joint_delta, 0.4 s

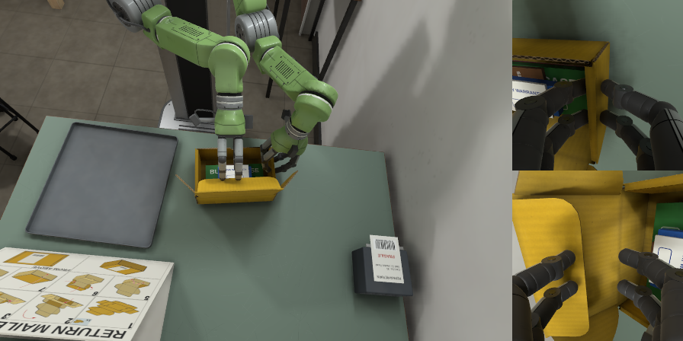R joints -54 3 51 51 -9 -86 -107, 535 209 159, 72 9 -69, -69 -9 -72, 43, tips 18 -30 147, 18 29 147, -18 29 147, -18 -30 147. L joints 28 -12 44 77 146 134 24, 460 326 66, 16 -22 -96, -11 97 -24, 8, tips 18 10 146, 18 -14 147, -18 -14 147, -18 10 146. Torso joints 766. Base. Camera 825 229 808, -41 6 -91, -7 99 10

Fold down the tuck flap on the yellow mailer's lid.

R500502499498500500501502t500499500i500501500m500501500r500494500 L501500499499501500499521t500513500i500488499m500488499r500515500 B500500500
